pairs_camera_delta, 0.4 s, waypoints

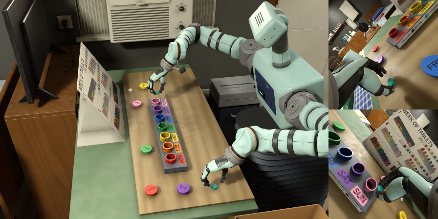R -30 -80 1480, 3 81 58, -96 18 -21, 15, tips 12 26 104, 17 53 105, 4 54 105. L 168 238 1103, 2 82 58, 99 -11 12, 37, tips 12 -15 105, 18 -64 105, 4 -64 105. Base. Camera 871, -1 -82 -57

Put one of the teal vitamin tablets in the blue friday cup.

R: position x=+9 y=+53 z=-75 rotation rx=+0.0 ry=+1.2 rz=+0.8 grip=-15 thumb thumb_x=+1 thumb_y=+8 thumb_z=-2 index index_x=+0 index_y=-5 index_z=-1 middle middle_x=+0 middle_y=-4 middle_z=-1 | L: position x=+0 y=+0 z=+0 rotation rx=+0.1 ry=+0.7 rz=+0.5 grip=-1 thumb thumb_x=+0 thumb_y=+0 thumb_z=+0 index index_x=+0 index_y=+0 index_z=+0 middle middle_x=+0 middle_y=+0 middle_z=+0 | base forward=+0 left=-1 turn_left=+0.0
